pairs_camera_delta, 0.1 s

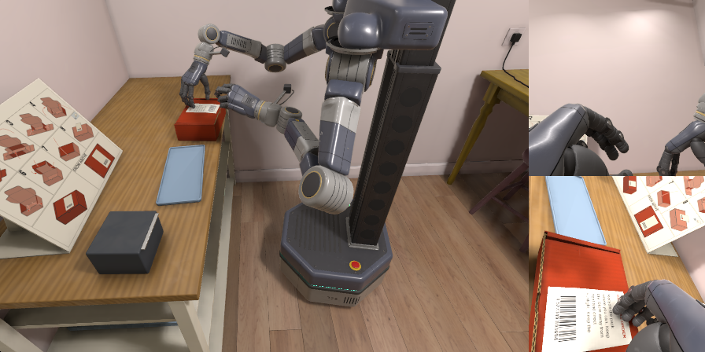R -249 -291 1109, 5 75 66, -61 55 -57, 63, tips 15 8 124, 21 86 125, 4 86 125, -13 86 121, -27 89 109. L -130 -255 934, -68 -13 72, 61 45 65, 18, tips 15 -30 124, 24 -63 126, 7 -63 126, -10 -41 66, -21 -39 59. Base. Camera 1310, -2 -78 -63

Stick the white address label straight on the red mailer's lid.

R: position x=+1 y=+2 z=+3 rotation rx=+0.5 ry=+0.4 rz=-0.4 thumb thumb_x=+0 thumb_y=+0 thumb_z=+0 index index_x=-1 index_y=-1 index_z=+0 middle middle_x=+0 middle_y=+0 middle_z=+1 ring ring_x=+0 ring_y=+0 ring_z=+0 little little_x=+0 little_y=+1 little_z=+0 | L: position x=-1 y=+0 z=+1 rotation rx=-0.1 ry=-0.1 rz=+0.0 thumb thumb_x=+0 thumb_y=+0 thumb_z=+0 index index_x=+0 index_y=+0 index_z=+0 middle middle_x=+0 middle_y=+0 middle_z=+0 ring ring_x=+0 ring_y=+0 ring_z=+0 little little_x=+0 little_y=+0 little_z=+0 | base forward=+0 left=+0 turn_left=+0.0
